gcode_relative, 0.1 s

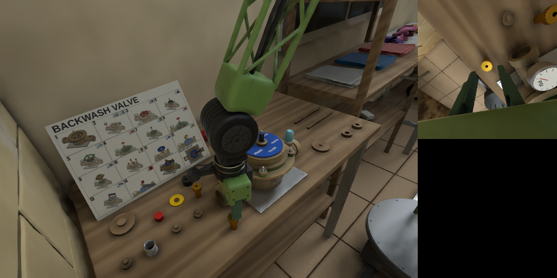R 904 226 74, 0 0 -100, 28 -96 0, 41. Base. Camera 911 567 529, 7 -82 -57, -99 -1 -11

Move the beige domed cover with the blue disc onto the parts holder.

G91 G1 X-2.8 Y-5.7 Z24.9 A0.1 B0.2 C1.5 S41.1
